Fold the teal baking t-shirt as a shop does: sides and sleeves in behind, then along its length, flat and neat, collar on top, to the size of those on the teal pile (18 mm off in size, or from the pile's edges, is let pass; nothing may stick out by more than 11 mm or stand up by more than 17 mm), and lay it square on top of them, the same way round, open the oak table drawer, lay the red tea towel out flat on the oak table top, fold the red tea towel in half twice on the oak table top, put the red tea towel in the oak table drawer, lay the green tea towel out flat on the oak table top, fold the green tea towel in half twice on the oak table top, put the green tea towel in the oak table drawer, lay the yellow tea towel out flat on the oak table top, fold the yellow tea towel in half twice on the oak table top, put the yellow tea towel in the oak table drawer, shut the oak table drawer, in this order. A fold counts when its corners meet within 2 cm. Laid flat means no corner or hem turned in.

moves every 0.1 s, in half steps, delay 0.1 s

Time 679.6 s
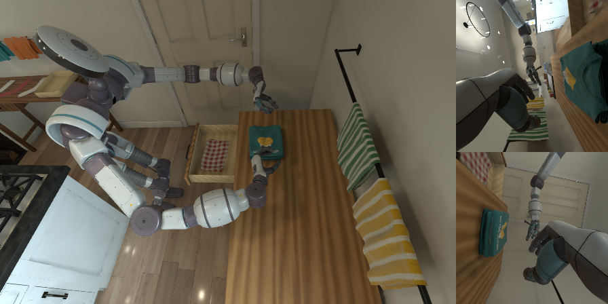C554 R530726396576534556450474583044t521526653i530590655m506590654e396710322 L536726480566533433562525574044t521474653i529409655m506409655e415715570

B546462499
B546462499
B545463499
B543464499
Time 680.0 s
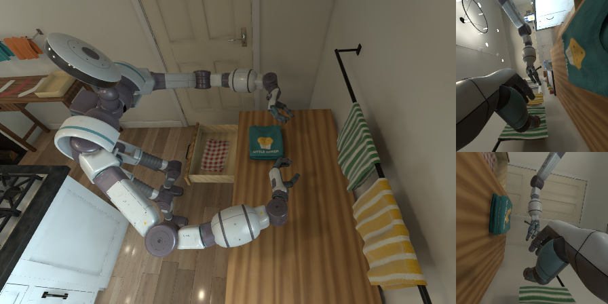C554 R548727378576534556451474583044t521526653i530590655m506590654e414710304 L555727461566534433562525574044t521474653i529409655m506409655e434715551

B541466499
B539468499
B536471499
L499500502 B532474499
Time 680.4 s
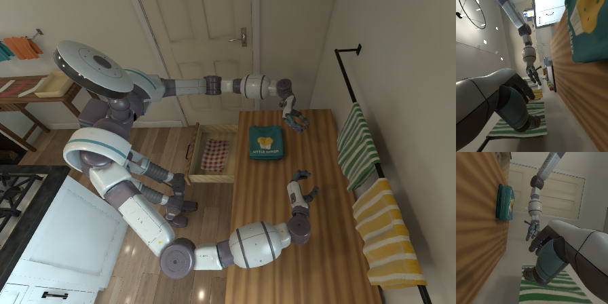C554 R565727360576534555451474583044t521526653i530590655m506590654e430710287 L572727444566534433563525574044t521474653i529409655m506409655e451715534

B527477499
B523481500
B518485500
B513489500
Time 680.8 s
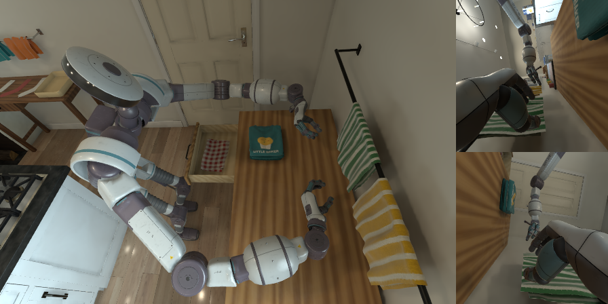C554 R577727348576534555451474583044t521526653i530590655m506590654e443710274 L585727431566534433563525574044t521474653i529409655m506409655e464715521

B508493499
hold
hold
hold
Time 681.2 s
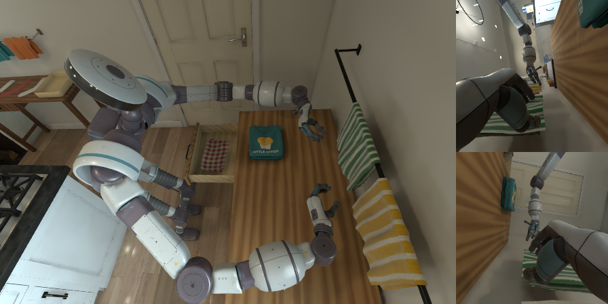C554 R580727345576534555451474583044t521526653i530590655m506590654e445710272 L587727428566534432563525574044t521474653i529409655m506409655e466715519

hold
hold
hold
hold
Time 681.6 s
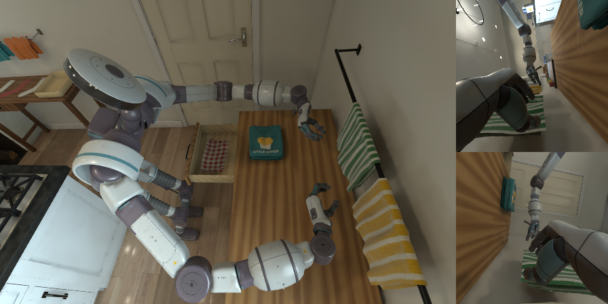C554 R580726345576534555451474583044t521526653i530590655m506590654e444710272 L587727429566533432563525574044t521474653i529409655m506409655e466715519

hold
L500500500i500501500m500501500
R506498502i500501500 L506502499i501500500m500500499
R512498503t500499500m500501500 L510504495t501501500m500499500
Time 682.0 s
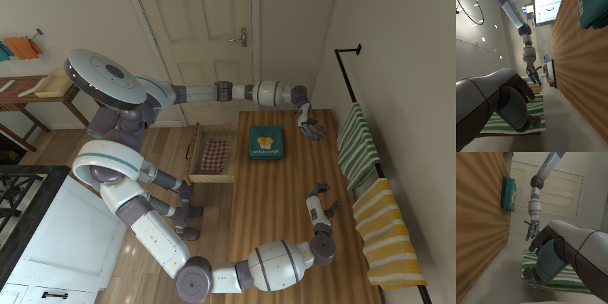C554 R580726345576534555451474583044t521526653i530590655m506590654e445710272 L587727428566533432563525574044t521474653i529410655m506410655e466715519

R520498506i500501500 L520506491i500499500
R525496506i500501500m500502500 L525506490t500502500i500499500
R526496507t500499500i500501500 L526506488i500498500m500499500
R526498507t500498500i500501500 L526506488
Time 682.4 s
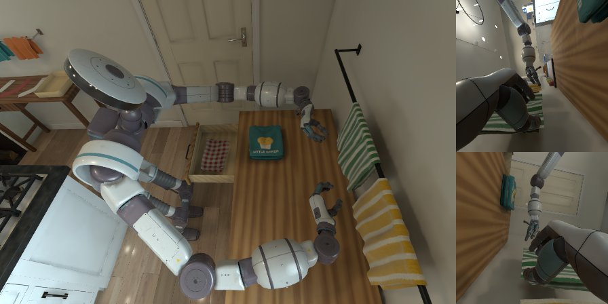C554 R584726346576534555451474583046t521525653i530591655m506591654e448709275 L591728427565533432563526573046t521475653i530409655m506409655e469715515

R526498507i500502500m500501500 L525504487t500502500m500498500
R526498507 L525504490
R527500506t500498500m500502500 L526504488i500499500
R527502506i500501500 L526504488m500499500
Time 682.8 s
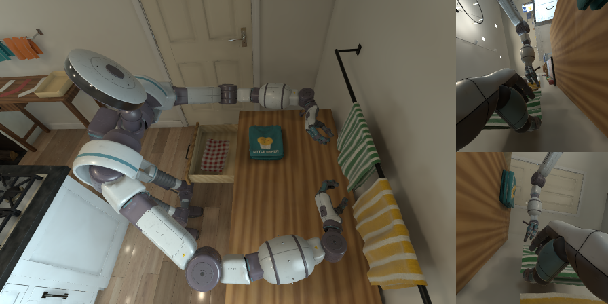C554 R589725347576534555451474583049t521523653i530593655m506593654e453708280 L596729424565533432563526573049t521477653i530408655m506407655e474714509

R528502504i500501500 L526502488499500502500t500502500i500498500m500499500
R529502507i500501500m500501500 L528502490t500501500
R526502507500502500500t501499500i500501500m500501500 L528502487t500502500m500498500
R523502512 L523502486i500499500
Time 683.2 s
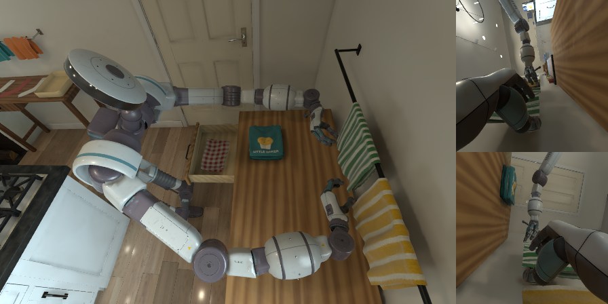C554 R596726349576534555451474583052t521522653i530594655m506595654e460706288 L603730422565533432563527573052t521478653i530406655m506406655e480710499

R521500516 L519498481
R518498521 L515500476
R514500523 L510500473
R508502524 L506500473
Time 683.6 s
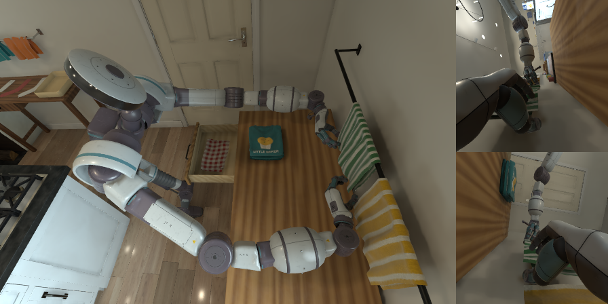C554 R600726352576534555451474583053t522521653i530595655m506595654e464705293 L607730417565533432563526573054t521479653i530405655m506404655e483708493

R504500524 L500500474
R501500520 L495500478
R499500516 L496500483
R499500513 L498498489
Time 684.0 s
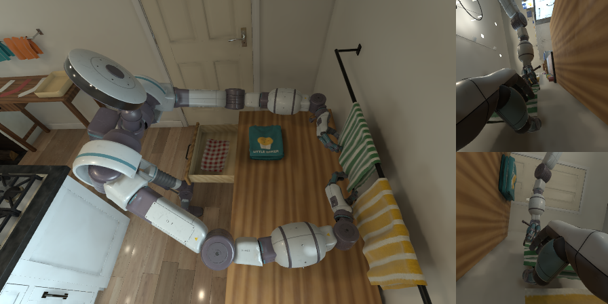C554 R601726357576534555452474583053t522521653i530595655m506595654e465705294 L607730412565533432563526573054t521479653i530405655m506404655e483709492

hold
L500500500
hold
hold
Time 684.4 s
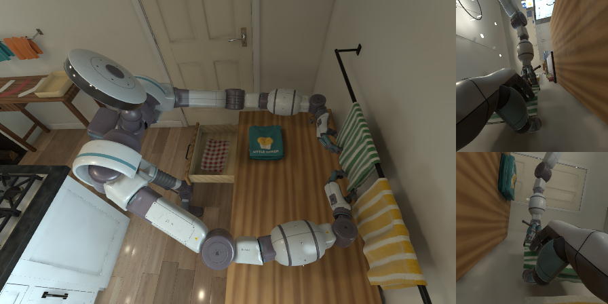C554 R601726358577534555452474584053t522521653i530595655m506595654e465705294 L607730411565533432563526573054t521479653i530405655m506404655e483709492

hold
hold
hold
hold
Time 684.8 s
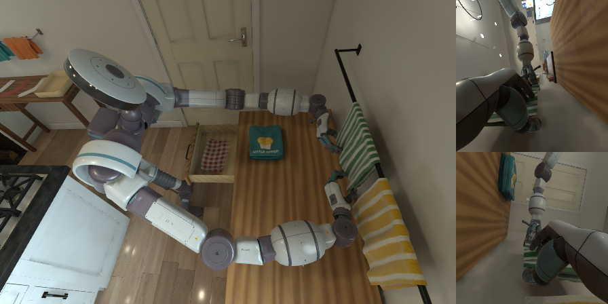C554 R601726358577534555452474584053t522521653i530595655m506595654e465705294 L607730411565533432563526573054t521479653i530405655m506404655e483709492

hold
hold
hold
hold
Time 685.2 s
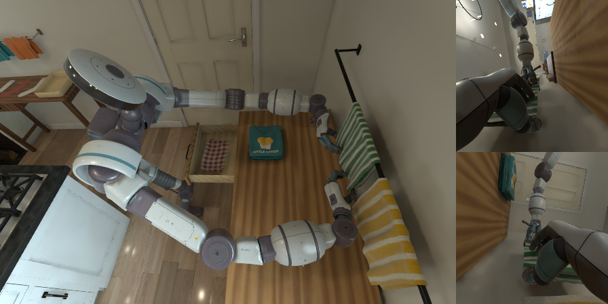C554 R601726358577534555452474584053t522521653i530595655m506595654e465705294 L607730411565533432563526573054t521479653i530405655m506404655e483709492

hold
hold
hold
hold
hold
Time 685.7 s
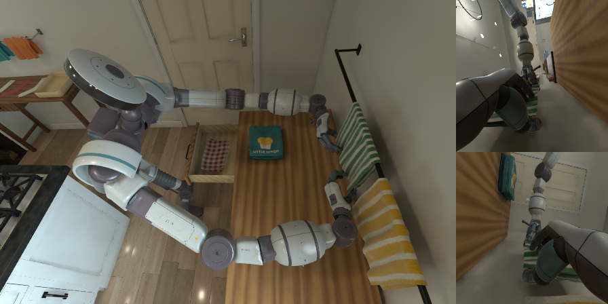C554 R601726358577534555452474584053t522521653i530595655m506595654e465705294 L607730411565533432563526573054t521479653i530405655m506404655e483709492

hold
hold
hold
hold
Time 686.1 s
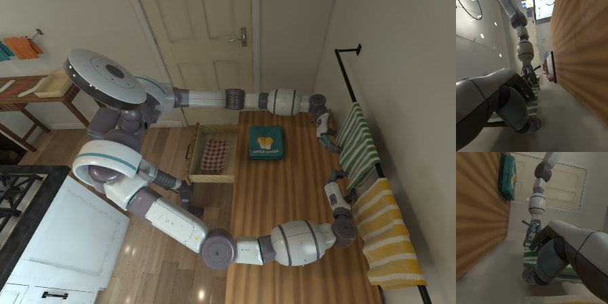C554 R601726358577534555452474584053t522521653i530595655m506595654e465705294 L607730411565533432563526573054t521479653i530405655m506404655e483709492

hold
R497500501 L498500499m500501500
R494500501m500499500 L496498500t500499500i500501500
R493500500 L492498502
R490498501t500501500i500499500m500498500 L489498502t500498500i500502500m500502500
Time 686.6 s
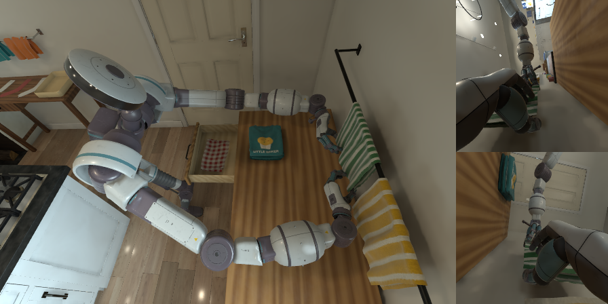C554 R600726359577534555452474584053t522521653i530595655m506595654e464706293 L606729411565533432563526573053t521479653i530406655m506405655e482710493

R488498500t500504500i500498500m500499500 L487498501t501494499i500504499m500503499
R488498500t500501500m500499500 L487498501t500499500i500502500m500502500
R490498501t500503500i500498500m500499500 L486500503t500498500i500502500m500501500
R490498501t500507499i500495499m500497499 L487502501t500494500i500504500m500502500
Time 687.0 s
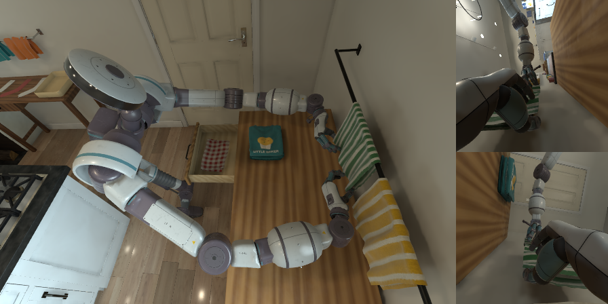C554 R598726359577534555452474584049t522523653i530593655m506593654e462707291 L603729412565534432563526573047t522476653i530408654m506408654e481711496

R488500500t500502500i500498500m500498500 L489500502t500498500i500502500
R489500498t500504500i500497500m500498500 L489498502t500497500i500503500m500502500
R489498498t500499500i500500501 L491496503t500501500i500501500
R491498496t500503500i500496500m500497500 L491494503t500497500i500504500m500504500
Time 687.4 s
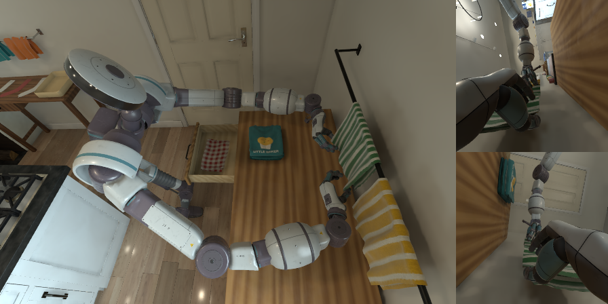C554 R595725358577534555452474584042t522528653i530589655m506591654e460708288 L601729412565533432563526573041t522472653i530412654m506410654e479713499

R492500495t500503500i500495500m500496500 L492494505i500504500m500505500
R492498495i500494499m500496500 L494496506t500496500i500504500m500505500
Rt499503500i500497500m500496500 L497496505t500497500m500504500
R498498496t500501500i500499500m500500501 L498496503t500496500i500503500m500501500
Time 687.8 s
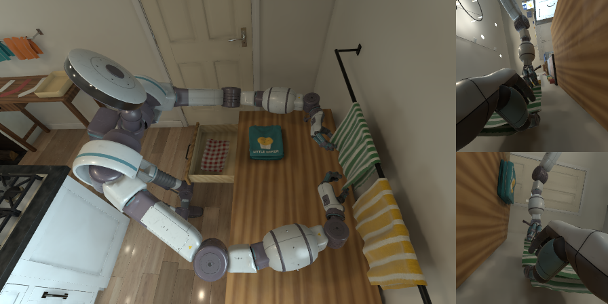C554 R594725357577534555452474584034t522531653i530584654m506586654e458708286 L599728413565533432563526573033t522469653i530416654m506415654e478713501

R498500499t500506499i500496500m500498500 Lt500501500i500501500m500501500
Rt500501500i500499500m500498500 Lt500499500m500501500
Rt500504499i500497499
Rt500509498i500494498m500496499
Rt500499500i500502500m500499500
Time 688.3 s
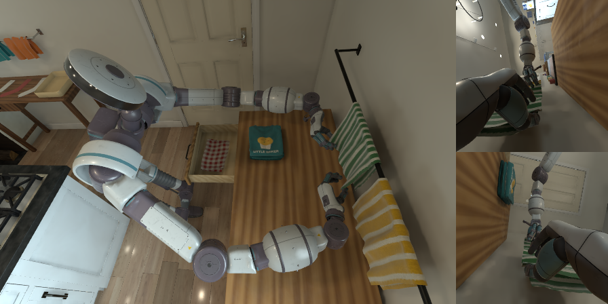C554 R594725357577534555452474584028t522534653i530581654m506584654e458708286 L599727413565533432563526573031t522468653i530417654m506417654e477713502

Rt500496501
hold
hold
hold
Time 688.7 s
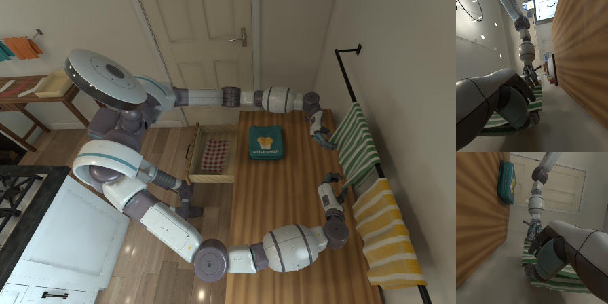C554 R594725357577534555452474584029t522533653i530583654m506583654e458708286 L599727413565533432563526573030t522467653i530417654m506417654e477713502

hold
Rt500501500i500499500m500499500 L497502501
R499500497t500502500i500499500 L496504502
Rt500508498i500496499m500498499 L495504504
R498502496t500502500i500499500m500498500 L493504503
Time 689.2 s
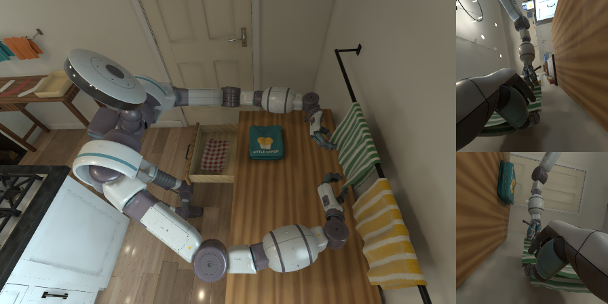C554 R594725357577534555452474584028t522534653i530582654m506582654e458708286 L599728414565533432563526573030t522467653i530417654m506417654e477713502

R498502496t500502501i500497501m500496501 L492506505
R498502496m500496501 L492506505
R498500496t500502500i500496500m500495500 L492502505
Rt500505500i500494500m500494500 L492502502
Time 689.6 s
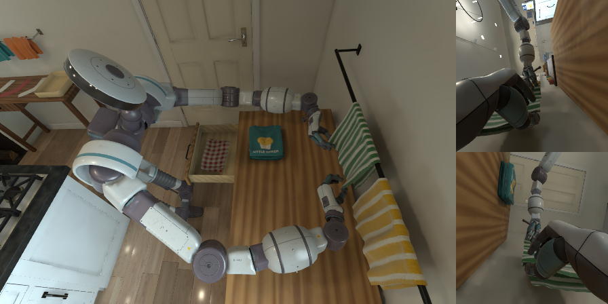C554 R593725356577534555452474584021t522537653i530579655m506578655e457708285 L597729415565533432563526573030t522467653i530417654m506417654e476714504

R498500496t500505500i500494500m500495500 L492502502
R498502496i500495500m500495500 L489502502
R498502496t500504500i500495500 L491500503
R498500496t500503499i500497499m500498499 L491498503
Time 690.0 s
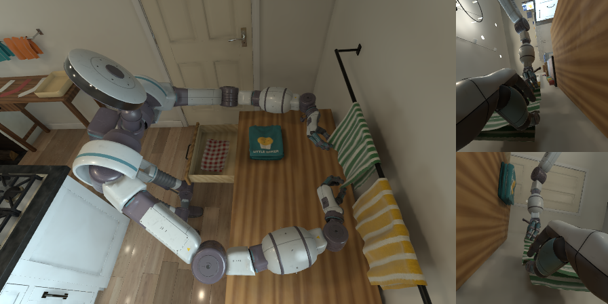C554 R593726355577534555452474584009t522542653i530573655m506571655e457708285 L595729415565534432563526573030t522467653i530417654m506417654e474715506

R498500496t500509498i500493498m500497499 L491498503
Rt501515495i500490496m500494497 L492500502
R498500499t501516494i499489496m500494497 L494500501
R498500499m500495498 L497500501
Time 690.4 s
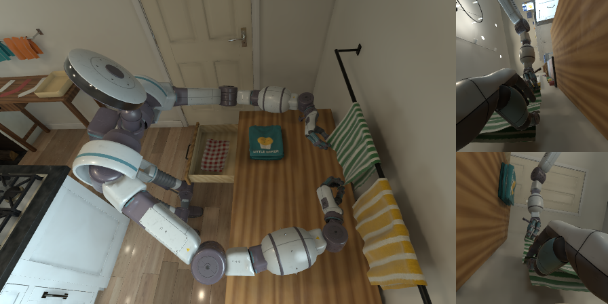C554 R592725355577534555452474583000t521551651i530567653m506566652e456708284 L593729416565533432563526573030t522467653i530417654m506417654e473716508

hold
hold
hold
Rt503511496i500492497
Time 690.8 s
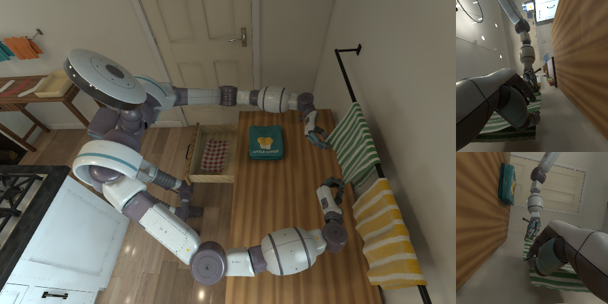C554 R592726355577534555452474584000t520551651i529566653m506565652e456708284 L593729416565533432563526573030t522467653i530417654m506417654e473716508

hold
hold
hold
hold
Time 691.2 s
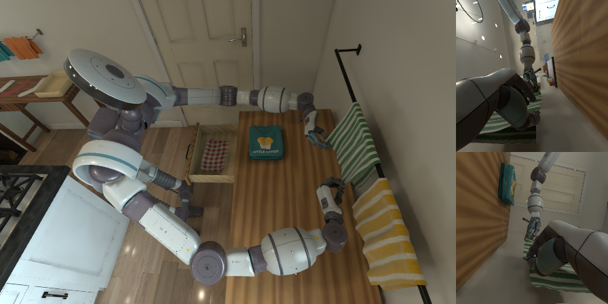C554 R592726355577534555452474584000t521551651i530566653m506564652e456708284 L593729416565533432563526573030t522467653i530417654m506417654e473716508

hold
hold
hold
hold
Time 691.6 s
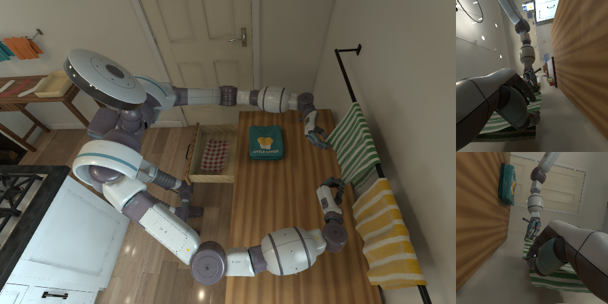C554 R592726355577534555452474584000t521551651i530566653m506564652e456708284 L593729416565533432563526573030t522467653i530417654m506417654e473716508

hold
hold
hold
hold
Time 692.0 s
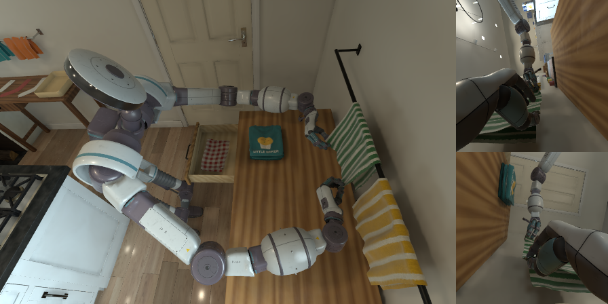C554 R592726355577534555452474584000t521551651i530566653m506564652e456708284 L593729416565533432563526573030t522467653i530417654m506417654e473716508

hold
hold
hold
hold
hold
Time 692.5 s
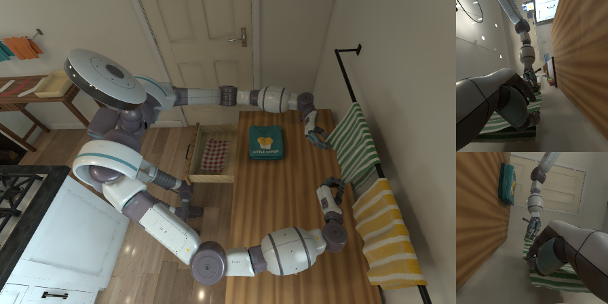C554 R592726355577534555452474584000t521551651i530566653m506564652e456708284 L593729416565533432563526573030t522467653i530417654m506417654e473716508

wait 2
L501498498
L502496497
L505494496t500497500i500502500m500501500
L507492497t499499500i500501500
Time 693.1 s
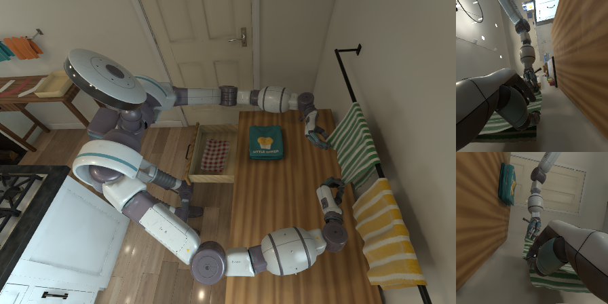C554 R592726355577534555452474584000t521551651i530566653m506564652e456708284 L593728415565533432563526573030t522467653i530417654m506417654e473716508

L507490497t500498500i500502500
L507492497t500493498i500505499m500503499
L506492499t500498500i500502500m500503500
L504492500t500497500i500502500m500501500
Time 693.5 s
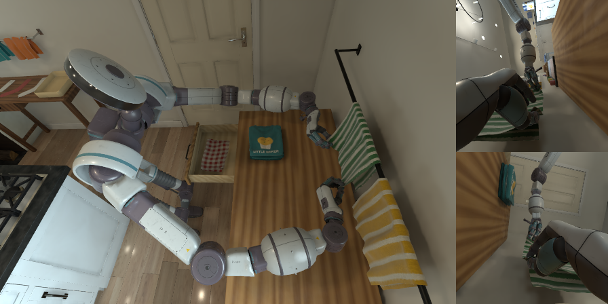C554 R592726355577534555452474584000t521551651i530566653m506564652e456708284 L595727415565533432563526573022t522462652i530421654m506419654e474714507

L506494502t500503501i500499501
L505496503t500499500i500503500m500503500
L505498503t500497500i500504500m500505500
L505500503i500505500
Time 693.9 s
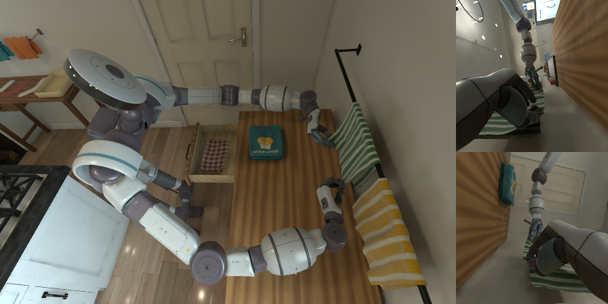C554 R592726355577534555452474584000t521551651i530566653m506564652e456708284 L596725415565533432563526573020t522463653i530422655m506421654e475713506

L503500502i500505500m500505500
L504500505t499497500i500505500m500505500
L503502507i500505500m500505500
L504502505t500497500i500505500m500505500
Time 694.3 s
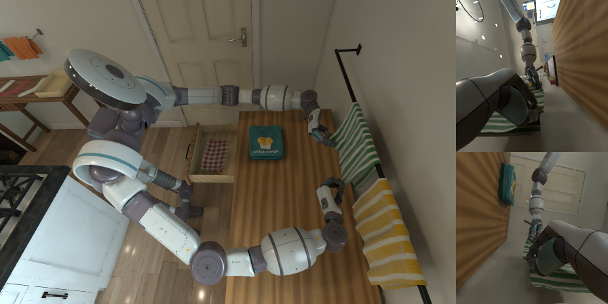C554 R592726355577534555452474584000t521551651i530566653m506564652e456708284 L597725416565533432563526573010t521458653i530429655m506428654e475713506

L502502504t500497500i500505500m500505500
L503502502t500497500i500506500m500505500
Lt500497501i500506500m500505500
L500500500t500496500i500506499m500505500
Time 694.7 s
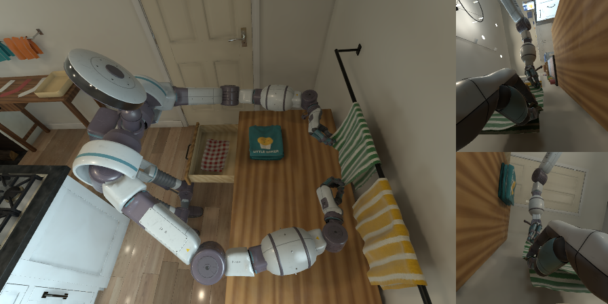C554 R592726355577534555452474584000t521551651i530566653m506564652e456708284 L597726417565533432563526573001t521455653i530435655m506434654e476713505

Lt500495500m500505500
Lt500494500
Lt500494500
Lt501492498i499506498m500503499
